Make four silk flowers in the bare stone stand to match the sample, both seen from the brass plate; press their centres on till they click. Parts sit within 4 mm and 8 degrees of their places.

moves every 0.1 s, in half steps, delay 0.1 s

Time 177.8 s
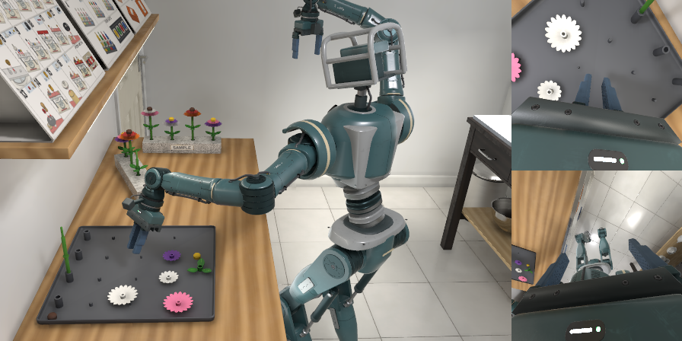C527 R551611708500600499575500566110e619582692 L421710529468590471432500574020e506652514

L513510397498474501500
L510508420500480500500
L506506443500484500500
L503502471
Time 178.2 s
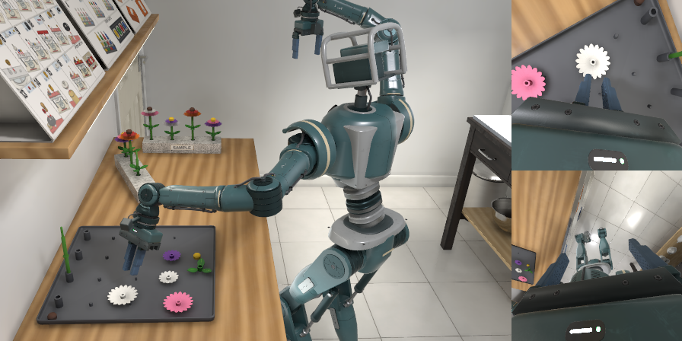C527 R551611708500600499575500566110e619582692 L423712509474590466420500561020e510652512

L502500490
hold
hold
L492512490
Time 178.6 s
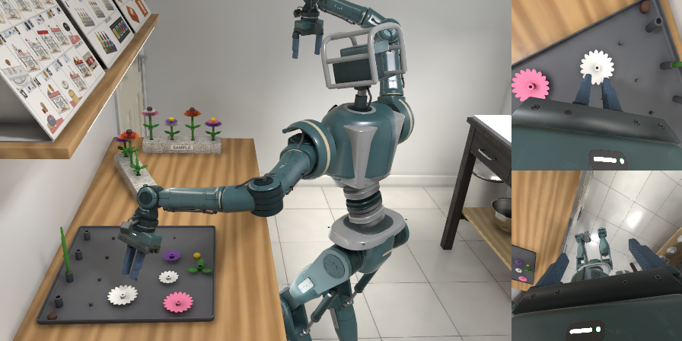C527 R551611708500600499575500566110e619582692 L423713507474590465419500559020e511652512

L484528478
L478538474
L478542474
L485536480
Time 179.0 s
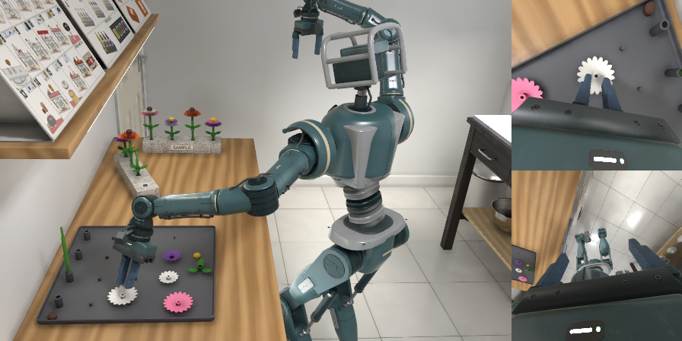C527 R551611708500600499575500566110e619582692 L420719502475590465419500559020e508653513

L493528490
L499516498
L500504500
hold
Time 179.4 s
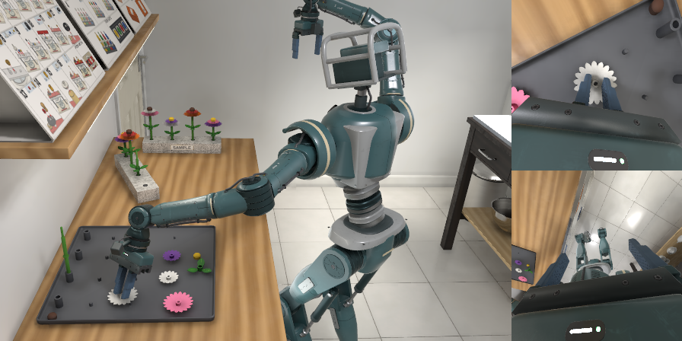C527 R551611708500600499575500566110e619582692 L418724500474590465419500559020e505653514

L502500499500500500480
L500500500
hold
hold
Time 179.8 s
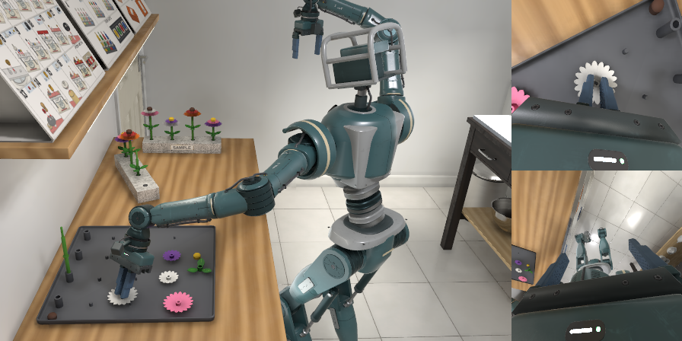C527 R551611708500600499575500566110e619582692 L418724500474590465419500559013e505653514

L500496500
L500482500e507504497
L501468502
L498462516500504500500
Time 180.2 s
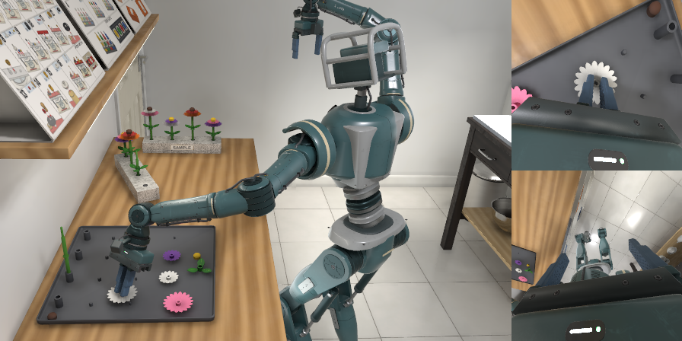C527 R551611708500600499575500566110e619582692 L418721500474590465419500559012e506654514

L495466535500508500500
L492470564500516500500
L489472587500522500500
L487474599500526500500e486502504
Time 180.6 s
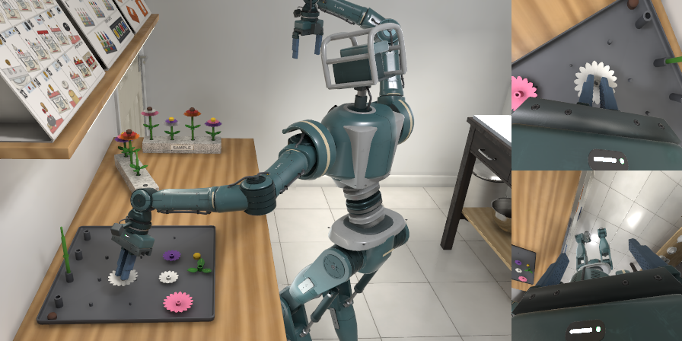C527 R551611708500600499575500566110e619583692 L417714510471590467425500566012e507652514

L488476605499526498500e482504510
L487476608500526500500e476504510
L487478603500526500500
L487478603500526500500
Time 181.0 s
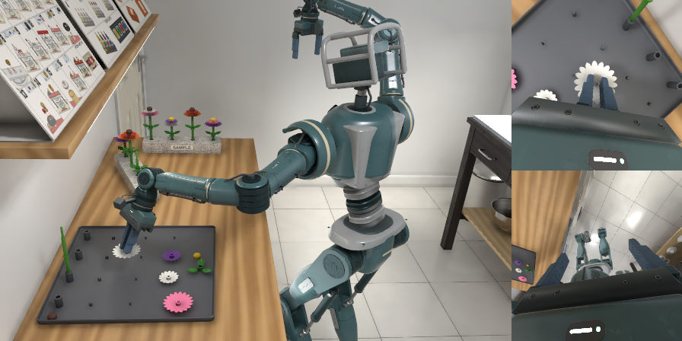C527 R551611708500600499575500566110e619582692 L415709533465590473439500579012e503652515

L488478605500526500500
L487478608502528499500
L488478605502528499500
L488478605500526500500
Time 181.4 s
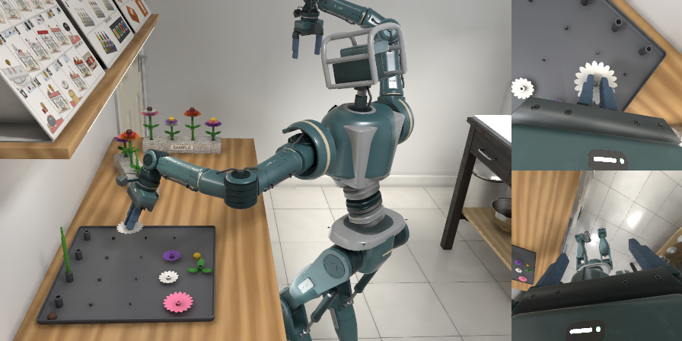C527 R551611708500600499575500566110e619582692 L413704556461590481456500590012e496652520

L487478603500526500500
L486478606500528500500
L488476605500526500500
L488478605500526500500
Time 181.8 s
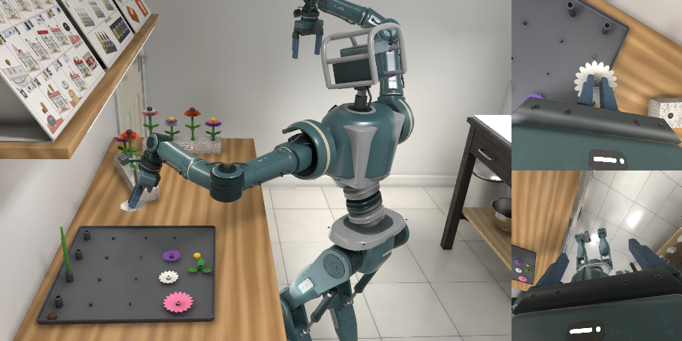C527 R551611708500600499575500566110e619582692 L410699578458590489475500597012e486652528

L488478605502526499500
L487478603502526499500
L488476605501526502500
Re500500500 L488476605501528502500e462492564
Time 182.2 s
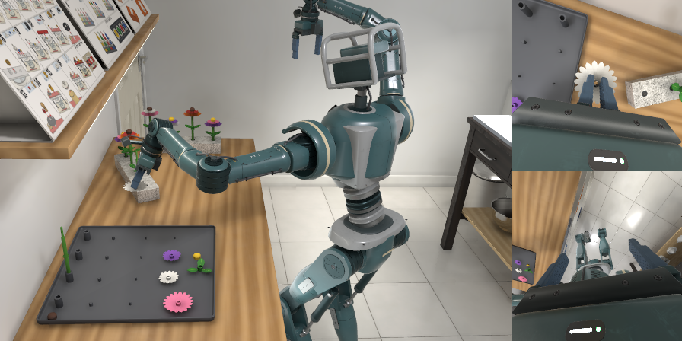C527 R551611708500600499575500566110e619582692 L408694601457590497494500600012e476652539

L488478605500528500500
L488476605500526500500
L489478607501526502500
L489478602501526502500
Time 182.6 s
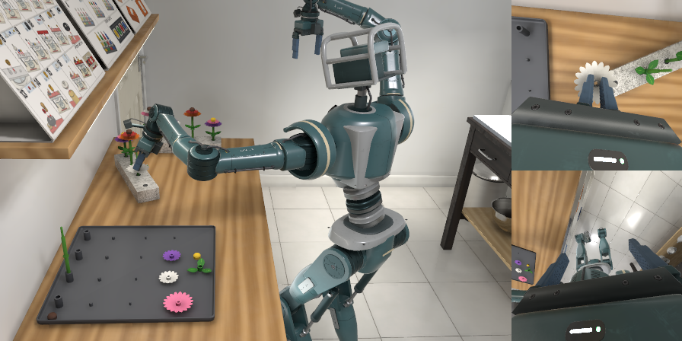C527 R551611708500600499575500566110e619582692 L405689624457590506514500599012e468651554

L489480598501524502500
L491484577500520500500
L495488556500514500500
L497494529
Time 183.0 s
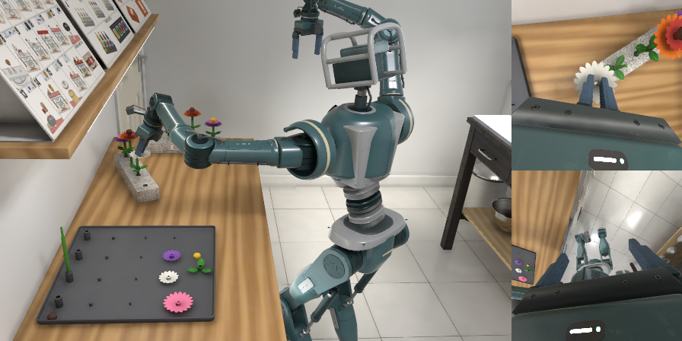C527 R551611708500600499575500566110e619582692 L404685642459590513530501595012e464649570

L499498509501502502500
hold
L499502498
L498502501
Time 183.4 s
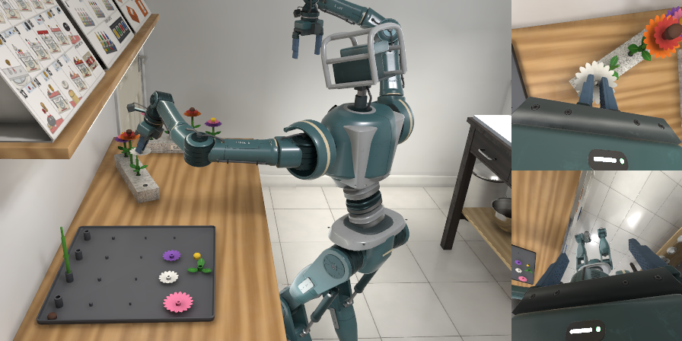C527 R551611708500600499575500566110e619582692 L403685645458590514532500595012e464649573

L492500516
L484500533
L476500547
L473502550500500500500
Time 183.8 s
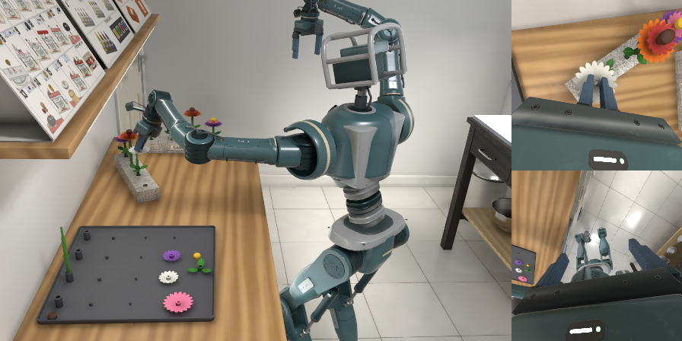C527 R551611708500600499575500566110e619582692 L401685649458590514532500595012e463649577

L477506542
L481510532
L488514518
L496518506
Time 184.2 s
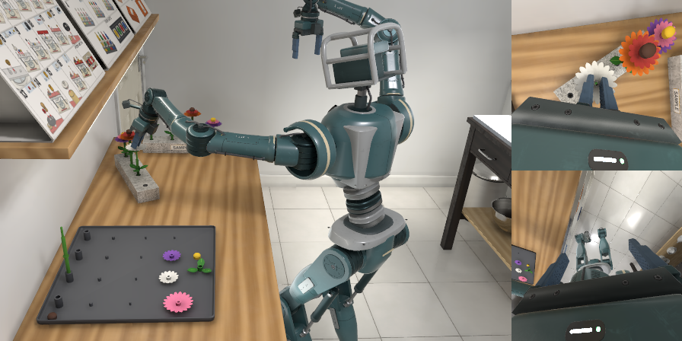C527 R551611708500600499575500566110e619582692 L396686658459590514532500595012e463649589

L500524500e498502496
Re501500502 L500532500
L502540499
L502540499
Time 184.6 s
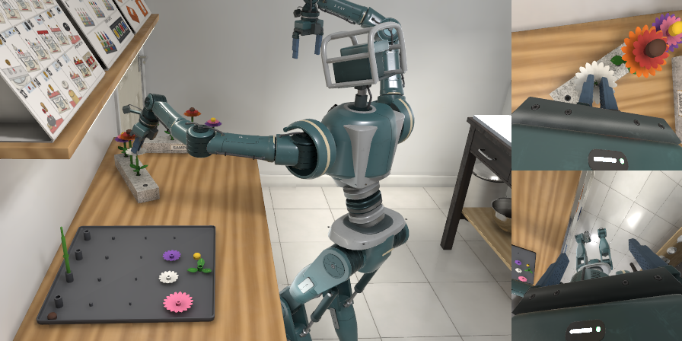C527 R551611708500600499575500566110e619582692 L396692658458590514532500595012e463650590

L500522500
hold
hold
hold
L499502498499500498510
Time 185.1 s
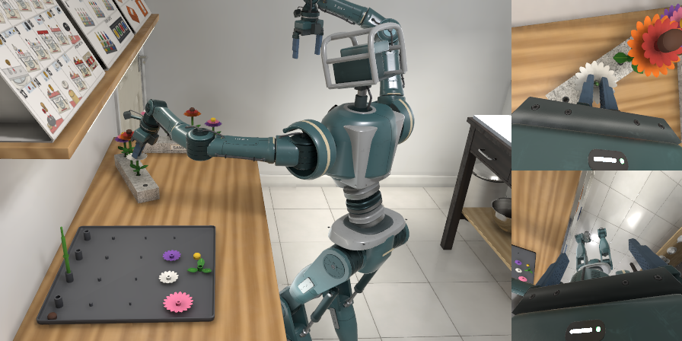C527 R551611708500600499575500566110e619582692 L396696658458590514532500595012e463652589

L499502498499500498507
hold
hold
L500498500
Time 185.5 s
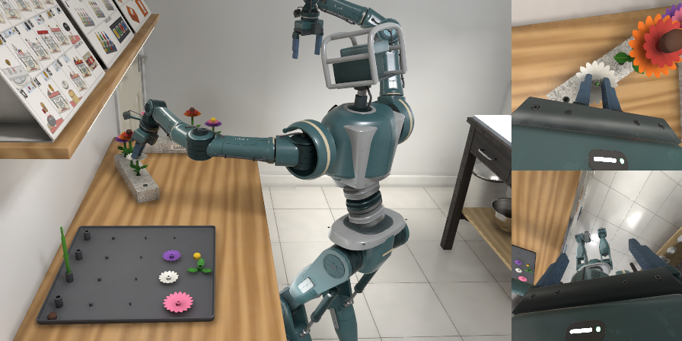C527 R551611708500600499575500566110e619582692 L396696658459590514532500595019e463652589

L506482500
L515464494
L522458475501494502500
L529462455500486500500
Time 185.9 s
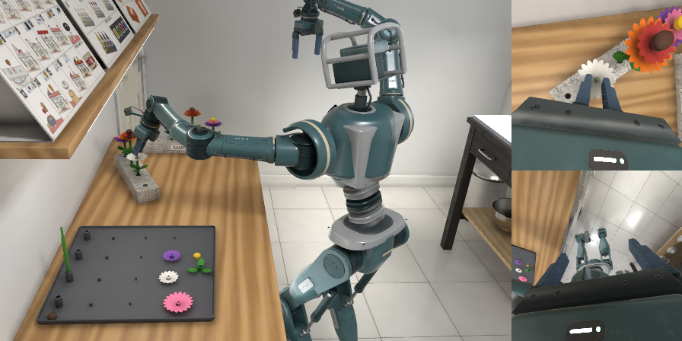C527 R551611708500600499575500566110e619582692 L398691657459590513531500595019e463651588

L538472430500478500500
L544486410500470500500
L547500400500468500500
L548512397499466498500
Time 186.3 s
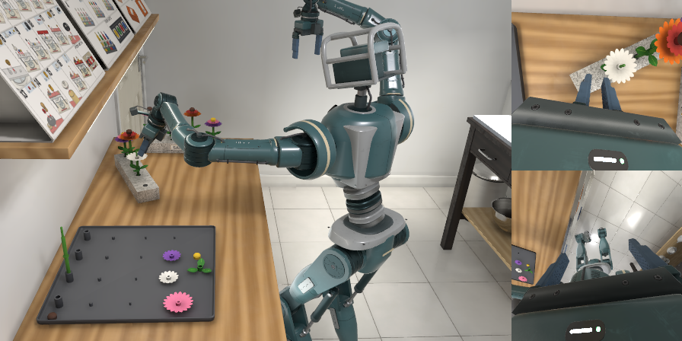C527 R551611708500600499575500566110e619582692 L407687641456590506514500599019e464649573

L550522397499466498500
L549526399499466498500
L549530399499466498500
L549532399499466498500
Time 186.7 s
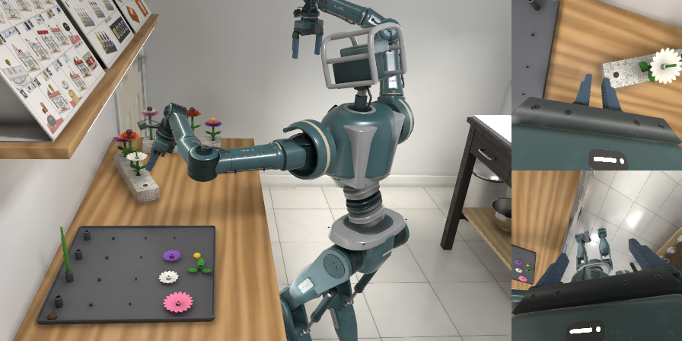C527 R551611708500600499575500566110e619582692 L417691619456590495490500599019e468651554

L548532402499466498500
L549534401499466498500
L549534401499466498500
L549534399500466500500
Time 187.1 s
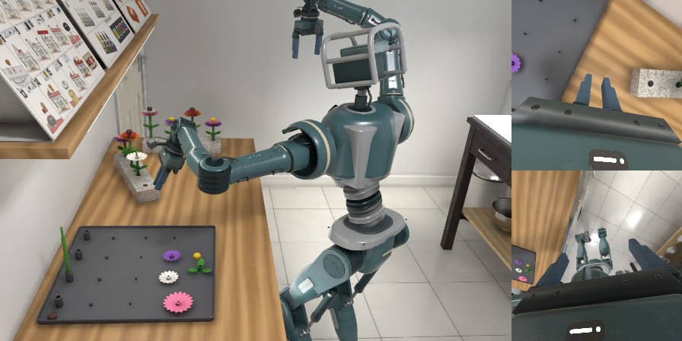C527 R551611708500600499575500566110e619582692 L427698598459590485465500594019e477652538

Re499500498 L548532402500468500500e560504436
L548532402499468498500
L548532402501466497500
L548530402499468498500
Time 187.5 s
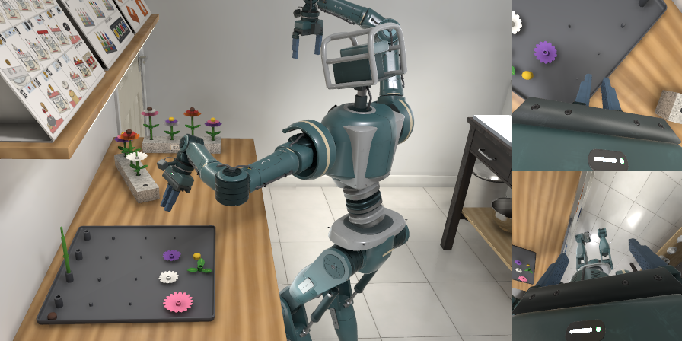C527 R551611708500600499575500566110e619582692 L437705576464590475444500583019e490653524

L547530406500468500500
L544528410500470500500e570496460
L536522426500476500500e557502471
L526516448499482498500
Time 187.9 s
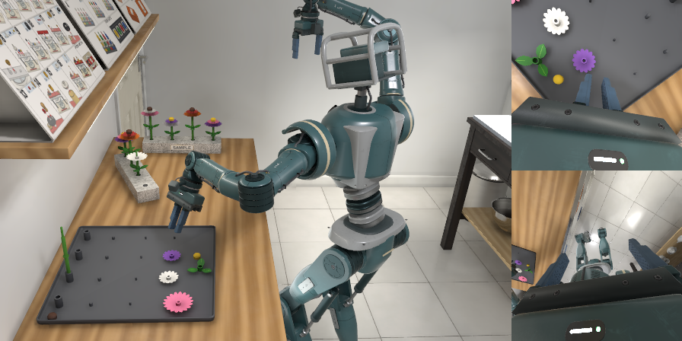C527 R551611708500600499575500566110e619582692 L447711556470590468426500568019e505651514

L513510473
hold
L500500500
hold
L499500498
L492512490
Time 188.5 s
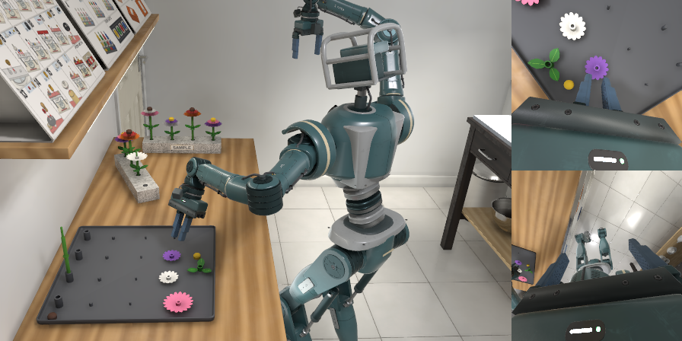C527 R551611708500600499575500566110e619583692 L449713552473590466422500563019e511651512

L485526480
L480536474
L479540472
L486538482
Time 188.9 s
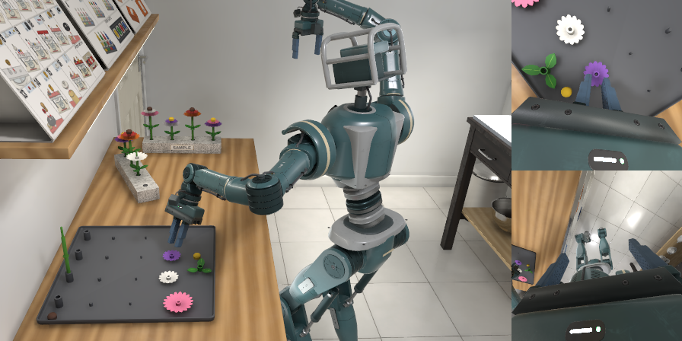C527 R551611708500600499575500566110e619583692 L446718548473590466422500563019e510651512

L492530492
L497516499
hold
hold
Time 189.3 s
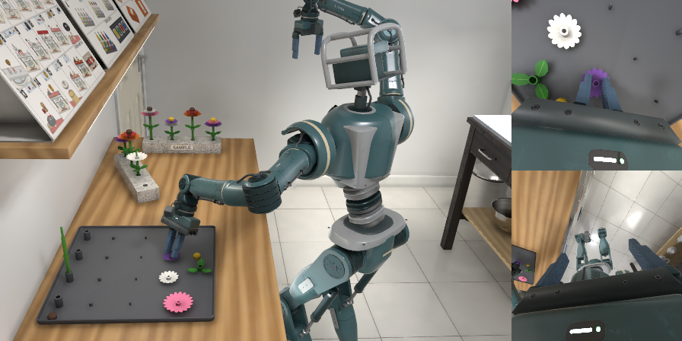C527 R551611708500600499575500566110e619583692 L444724546473590466423501563019e509650512

L502500499500498500481
hold
hold
hold
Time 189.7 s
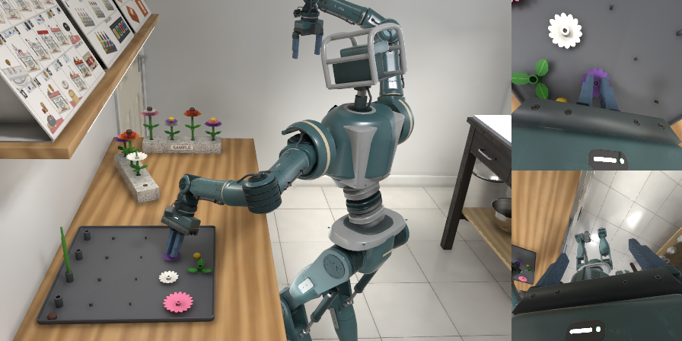C527 R551611708500600499575500566110e619583692 L444724545473590466422500563013e509650512

L500498500
L498482501
L497464503500502500500e509506496
L493458518500508500500
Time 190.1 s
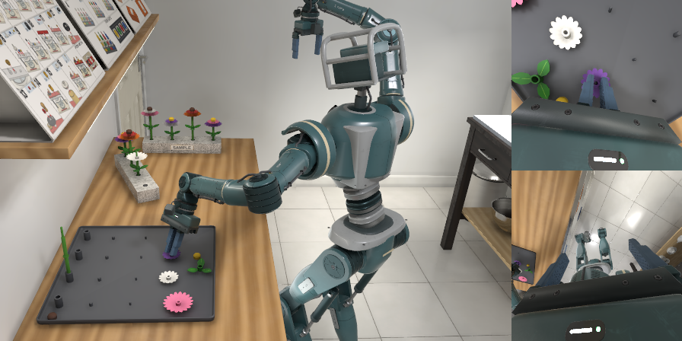C527 R551611708500600499575500566110e619583692 L444721546473590466422501563012e509650512

L486462539500514500500
L476468567500524500500
L466470590500532500500
L464472600500536500500
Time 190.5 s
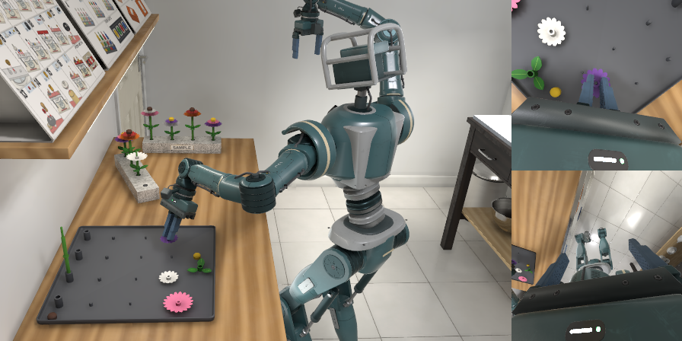C527 R551611708500600499575500566110e619583692 L441713556469590470432500573012e506651514

L462472601500538500500
L464472600501538502500
L463470602501538502500
L463470602500538500500
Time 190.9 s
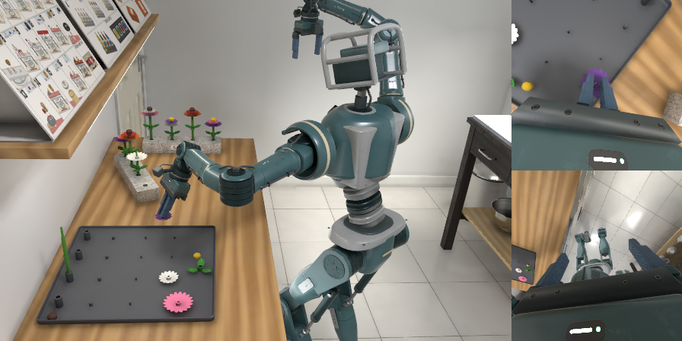C527 R551611708500600499575500566110e619583692 L433707578461590480454500589012e493652522

L464472600500538500500
L464472600501536502500
L464470600501536502500
L463470602500538500500
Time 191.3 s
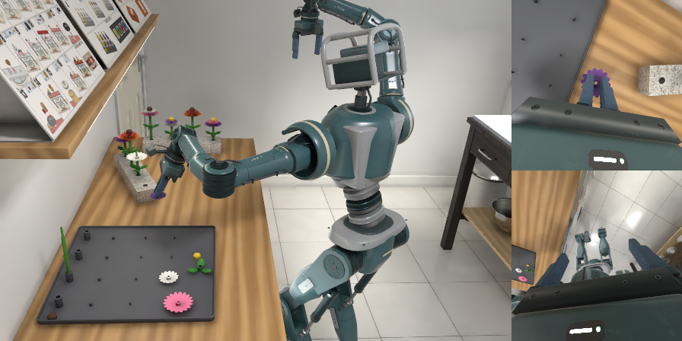C527 R551611708500600499575500566110e619583692 L425701600457590491480500598012e481653534

Re500498500 L463470602500538500500e458492565
L465470602503538501500e462486568
L464468600501536502500
L464470600500538500500
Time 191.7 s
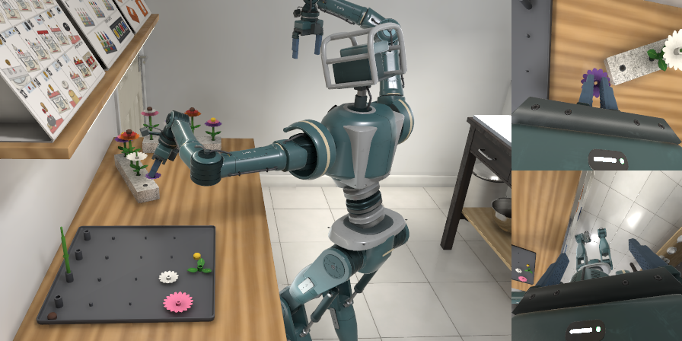C527 R551611708500600499575500566110e619582692 L418694622457590504508500600012e471651548

L464470600500538500500
L466470599503536501500
L468472594501534502500
L474476576501528502500
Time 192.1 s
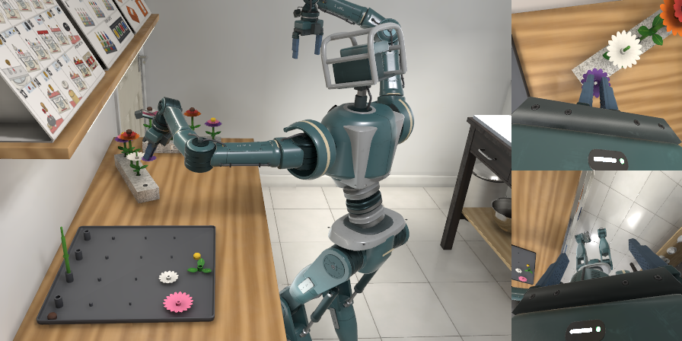C527 R551611708500600499575500566110e619582692 L410688643460590515535500594012e465650565

L481484553500520500500
L489490526
L497496508501504502500
hold
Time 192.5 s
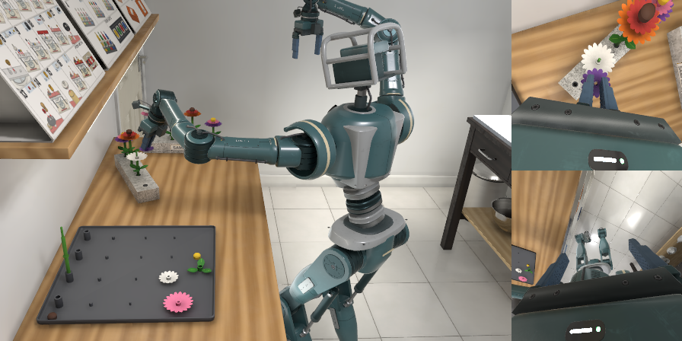C527 R551611708500600499575500566110e619582692 L407685653462590520547500589012e463648576

hold
L487500505
L473500513
L462502518
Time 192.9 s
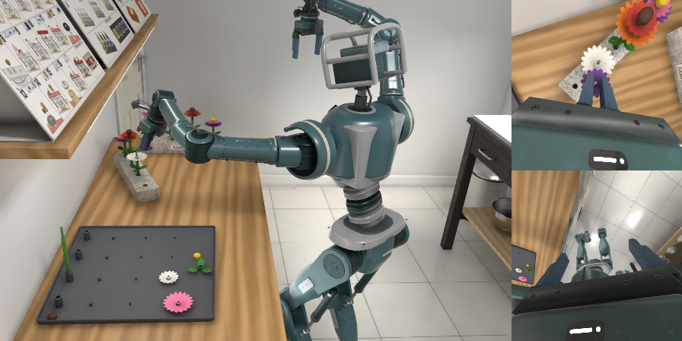C527 R551611708500600499575500566110e619582692 L405685654461590520547500588012e463649577

L459502522
L466504517
L475508513
L487512505
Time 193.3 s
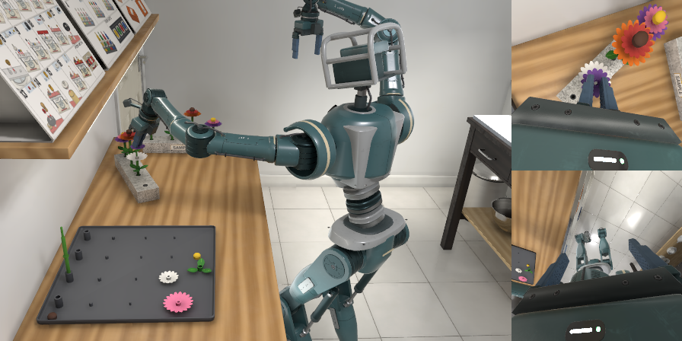C527 R551611708500600499575500566110e619582692 L398685658461590520547500588012e463648586

L494514502
L498518501502500499500
L500520500
L502526499
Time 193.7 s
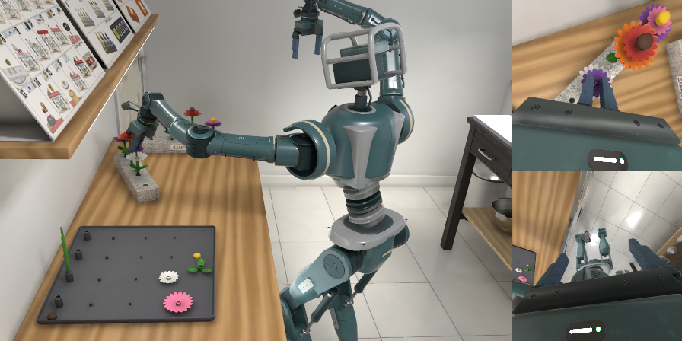C527 R551611708500600499575500566110e619582692 L396689658462590521547500588012e463649588

L500528500
L500518500
L500506500
hold
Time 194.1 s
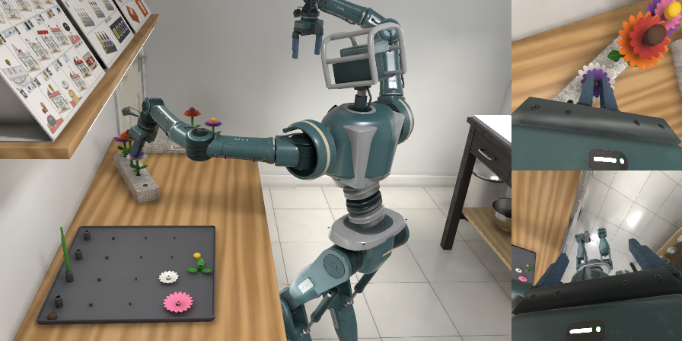C527 R551611708500600499575500566110e619582692 L396693658462590521547499588012e463651587

hold
L500500500500500500510
L500500500500500500507
hold
hold
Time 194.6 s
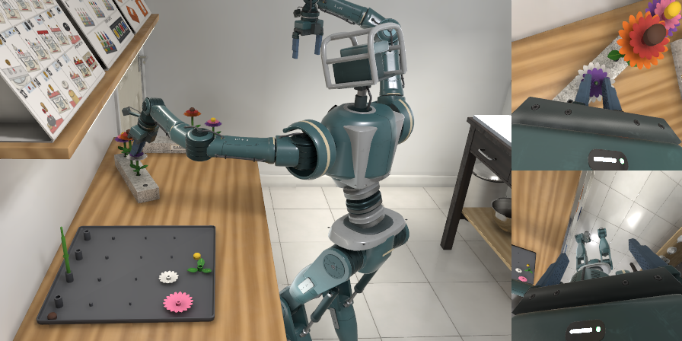C527 R551611708500600499575500566110e619582692 L397693658462590521547499588022e463651587

L500498500
L505484496
L509470490
L507464471501496502500e498480470
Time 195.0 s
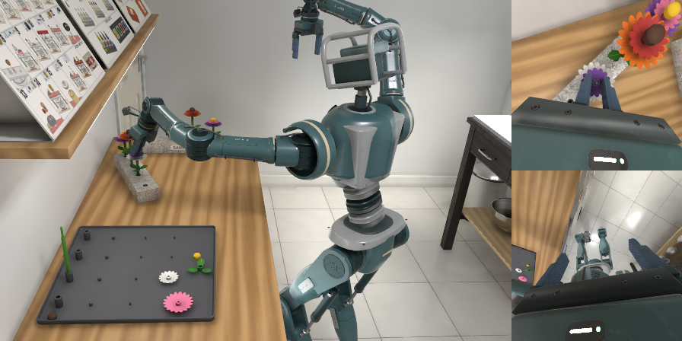C527 R551611708500600499575500566110e619582692 L397692658462590521547499588019e463651586

L503466451501490502500
L498474423502486504500
L494482403502482506503
L492490395502480506500
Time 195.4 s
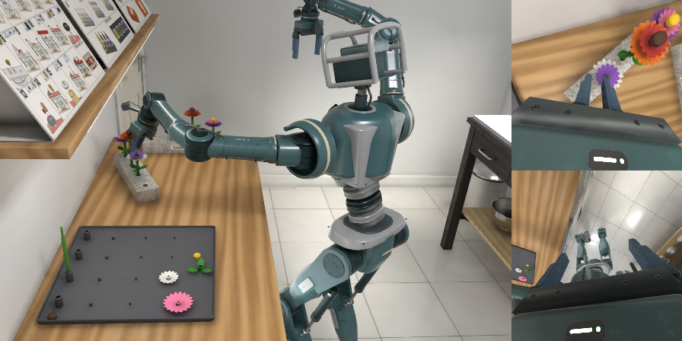C527 R551611708500600499575500566110e619582692 L398685648459589519541500591019e463648576

L492496395502480506500
L492502395500480504500
L492504393500480504500
L492504395502480506500
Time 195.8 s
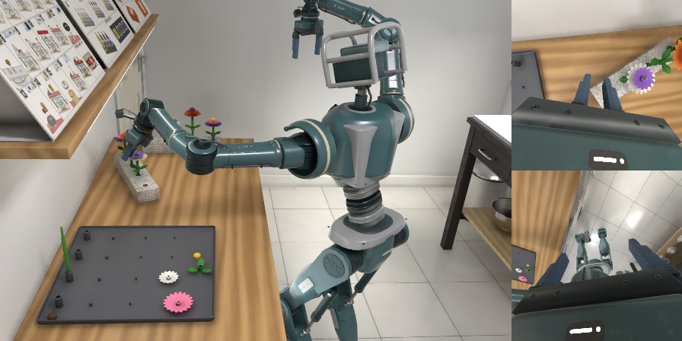C527 R551611708500600499575500566110e619582692 L396684625452587514527500596022e467649558

L492504395502482506503
L494506392500480506500
L494506392500480506500
L492506395500480504500
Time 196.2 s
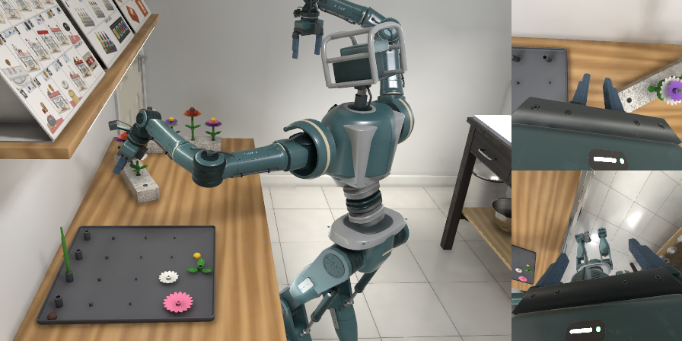C527 R551611708500600499575500566110e619582692 L394685602447584507513500599025e474651543

L492506393500480504500
L492506395499482507500
L492504395499482507500e536508457
L494504394500480506500e534510462
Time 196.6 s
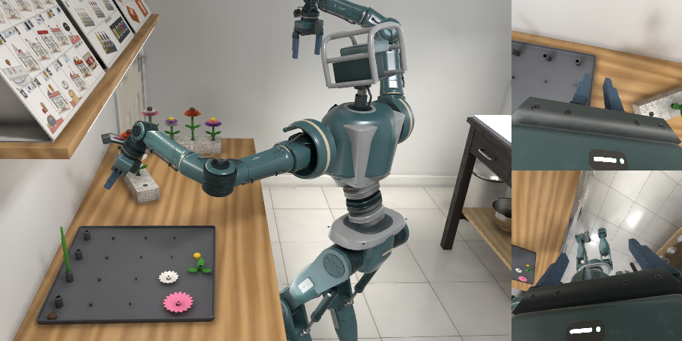C527 R551611708500600499575500566110e619582692 L392686579443582500499500600025e482651532

L494506394500480504500e531508465
L492506395498480505500e529504470
L492504395499480507500e528502473
L492504395499480507500e527502478
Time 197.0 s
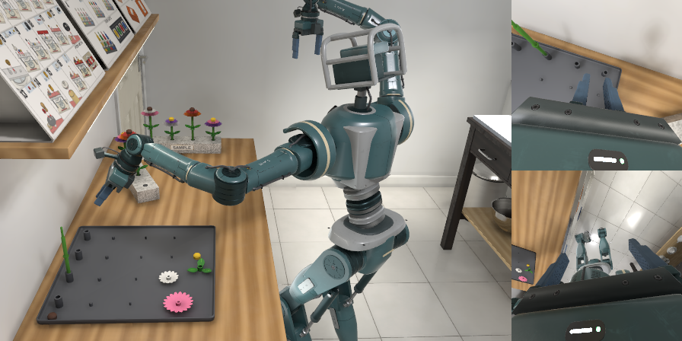C527 R551611708500600499575500566110e619583692 L390687556440579491484500599025e489653525

L494506394498480505500e523502482
L492506395498480505500e520504485
Re502496504 L493504401498482505500e515504489
L495504422498486505500
